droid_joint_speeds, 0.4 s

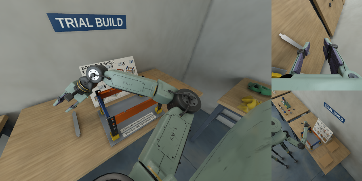R joints 78 98 -70 122 -53 54 -93, 670 74 184, 30 73 -62, 55 40 73, 42. Torso joints 618. Base. Head -33 38. Camera 228 -48 510, 66 -43 -62, -55 -83 0

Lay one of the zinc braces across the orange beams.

[-0.21, 0.39, -0.11, 0.10, -0.42, 0.19, -0.30, 0.65, 0.001, 0.000, 0.000, 0.000, 0.00, 0.00]
